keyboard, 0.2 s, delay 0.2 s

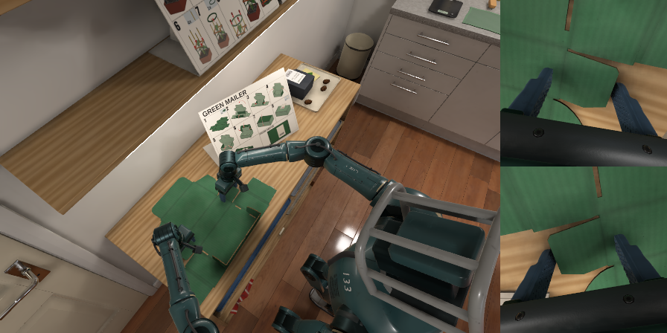R -89 994 505, -5 100 -6, -54 -8 -84, 71. L -238 994 276, 5 100 8, -55 10 -83, 71. Base. Camera 1863, 0 85 53, 100 0 0

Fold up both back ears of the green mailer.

R> f1 s1 i1 L> d6 r12 w10 x3
